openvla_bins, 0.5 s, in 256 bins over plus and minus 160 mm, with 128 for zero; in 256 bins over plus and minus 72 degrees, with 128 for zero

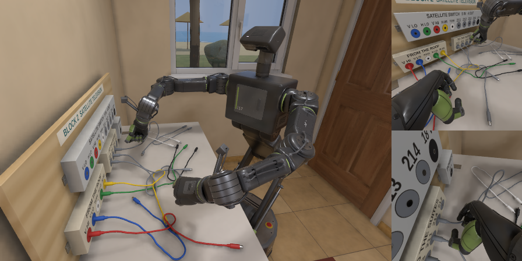R -312 61 906, -48 87 -5, -8 1 100, 12, tips 18 28 107, 17 66 108, 7 43 74, -10 40 65, -22 40 58. L -13 196 632, 11 49 86, 97 12 -19, 10, tips 17 -29 106, 18 -65 107, 6 -43 74, -10 -40 66, -21 -39 60. Base. Camera 574, 3 -89 -45

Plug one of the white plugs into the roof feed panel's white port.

186 83 159 137 100 125 29 128 128 128 128 127 128 128 128 128 128 128 129 129 128 129 177 111 168 121 174 155 26 128 128 128 128 128 128 128 128 128 128 128 128 128 128 128 128 128 128
